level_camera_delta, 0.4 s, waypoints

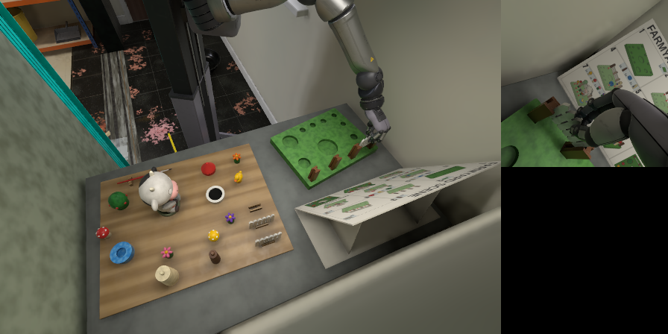R 408 599 499, -1 100 -2, 55 -1 -84, 1, tips 13 31 104, 20 45 105, 5 44 106, -8 36 48. Base. Camera 702, 1 84 54, 100 -1 0

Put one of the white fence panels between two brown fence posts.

R500533500500500500499t501513496i499495498m499493497r500500500 B500500500
